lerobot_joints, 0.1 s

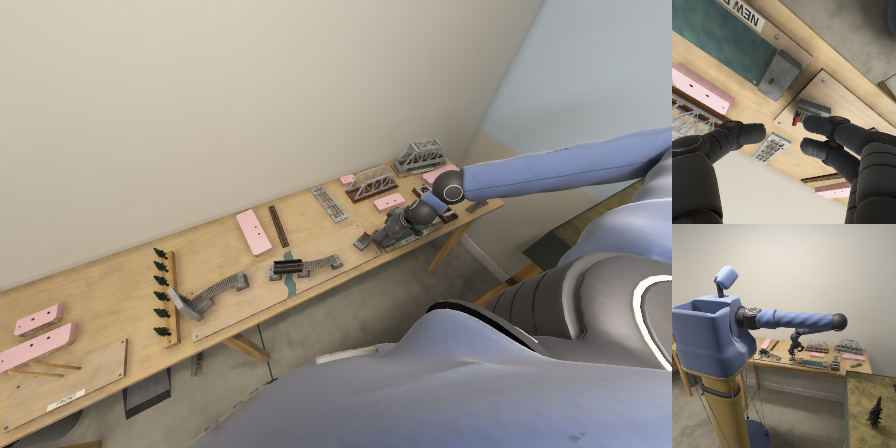R joints 96 79 -130 136 -36 -40 -2, 549 -393 123, 48 7 -87, -55 80 -23, 40, tips 0 -32 159, 15 31 160, -15 31 160. Torso joints 913. Base. Head -21 52. Camera 125 -37 835, 57 -22 -79, -36 -93 0
{"j1.pos": 95.6, "j2.pos": 79.2, "j3.pos": -129.9, "j4.pos": 135.7, "j5.pos": -35.8, "j6.pos": -40.1, "j7.pos": -1.7, "grip.pos": 27, "thumb_x.pos": 0.0, "thumb_y.pos": -32.2, "thumb_z.pos": 159.0, "index_x.pos": 15.2, "index_y.pos": 30.6, "index_z.pos": 160.4, "middle_x.pos": -15.2, "middle_y.pos": 30.8, "middle_z.pos": 160.5, "t1.pos": 913.2, "forward.pos": 0.0, "left.pos": 0.0, "turn_left.pos": 0.0, "pan.pos": -21.0, "tilt.pos": 52.2}

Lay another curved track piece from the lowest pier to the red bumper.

{"j1.pos": 92.5, "j2.pos": 86.5, "j3.pos": -129.2, "j4.pos": 134.8, "j5.pos": -25.9, "j6.pos": -42.5, "j7.pos": -4.3, "grip.pos": 27, "thumb_x.pos": 0.0, "thumb_y.pos": -32.2, "thumb_z.pos": 159.0, "index_x.pos": 15.2, "index_y.pos": 31.2, "index_z.pos": 160.2, "middle_x.pos": -15.2, "middle_y.pos": 31.1, "middle_z.pos": 160.4, "t1.pos": 913.3, "forward.pos": 0.0, "left.pos": 0.0, "turn_left.pos": 0.0, "pan.pos": -20.9, "tilt.pos": 52.2}
